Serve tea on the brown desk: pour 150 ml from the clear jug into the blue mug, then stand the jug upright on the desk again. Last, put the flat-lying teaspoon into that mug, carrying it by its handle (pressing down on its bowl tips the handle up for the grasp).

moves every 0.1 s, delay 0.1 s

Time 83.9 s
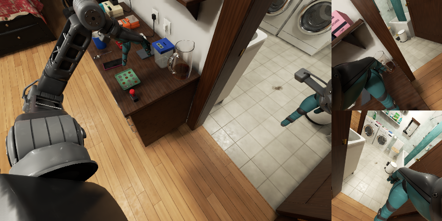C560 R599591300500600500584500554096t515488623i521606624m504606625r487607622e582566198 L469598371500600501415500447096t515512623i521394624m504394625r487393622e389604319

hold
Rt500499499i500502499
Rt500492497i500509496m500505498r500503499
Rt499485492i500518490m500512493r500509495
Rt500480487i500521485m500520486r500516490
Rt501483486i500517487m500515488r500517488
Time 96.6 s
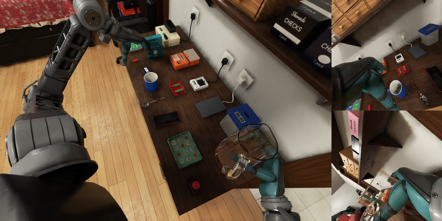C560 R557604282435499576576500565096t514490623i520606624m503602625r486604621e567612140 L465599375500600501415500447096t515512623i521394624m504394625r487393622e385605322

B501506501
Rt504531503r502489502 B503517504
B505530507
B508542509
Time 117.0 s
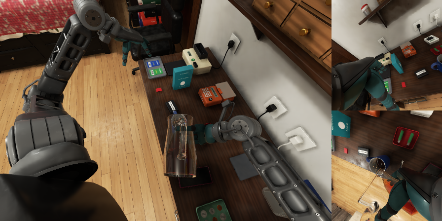C561 R512626297402517508518598512096t515491623i521608623m503603627r487605623e577584201 L470600372500600501414500448096t515512623i521394624m504394625r487393622e389606321

hold
hold
hold
hold
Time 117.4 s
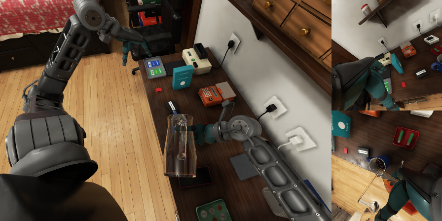C561 R512626297402517508518598512096t515491623i521608623m503603627r487605623e577584201 L470600372500600501414500448096t515512623i521394624m504394625r487393622e389606321

hold
hold
hold
hold
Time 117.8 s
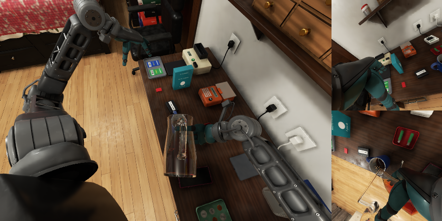C561 R512626297402517508518598512096t515491623i521608623m503603627r487605623e577584201 L470600372500600501414500448096t515512623i521394624m504394625r487393622e389606321

hold
R501497501497500500500
R501497501496500500500
R500496501495500500500
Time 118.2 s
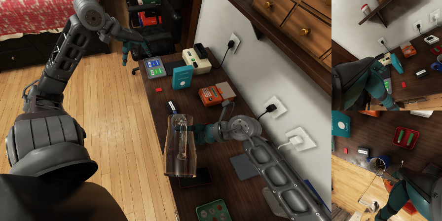C561 R513626297402517508517598511096t515491623i521608623m503603627r487605623e576584201 L470600372500600501414500448096t515512623i521394624m504394625r487393622e389606321

R500497501495500500500
hold
hold
hold
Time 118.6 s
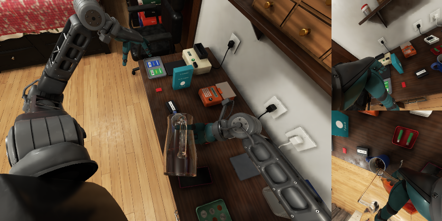C561 R512626297402517507517598509096t515491623i521608623m503603627r487605623e576584203 L470600372500600501414500448096t515512623i521394624m504394625r487393622e389606321

Rt504525503i498482505
hold
hold
hold
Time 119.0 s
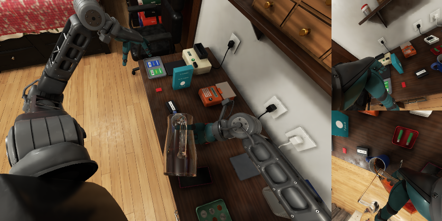C561 R512626297402517507517598509096t515491623i521608623m503602627r487605623e576584203 L470600372500600501414500448096t515512623i521394624m504394625r487393622e389606321

hold
hold
hold
hold
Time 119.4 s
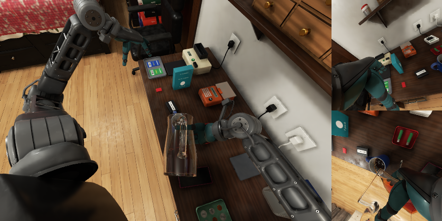C561 R513626297402517507517598509096t515491623i521608623m503602627r487605623e576584203 L470600372500600501414500448096t515512623i521394624m504394625r487393622e389606321

hold
R500497501497500500500
R500497501496500500500
hold
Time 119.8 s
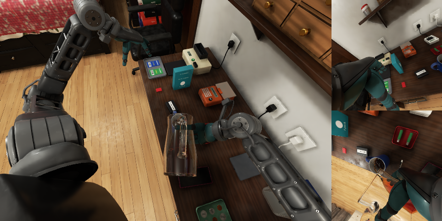C561 R512625297402517507517598508096t515491623i521608623m503602627r487605623e576584203 L470600372500600501414500448096t515512623i521394624m504394625r487393622e389606321

R501498501
hold
hold
Rt503525503
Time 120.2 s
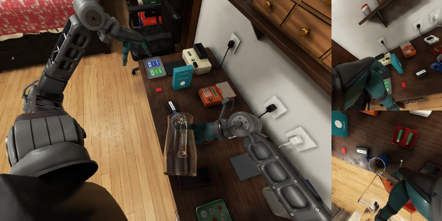C561 R513625298402517507517598507096t515491623i521608623m503602627r487605623e576583203 L470600372500600501414500448096t515512623i521394624m504394625r487393622e389606321

R500499500498500500500
R500501498502500500500
R501504496507500500500
R501506494510500499500
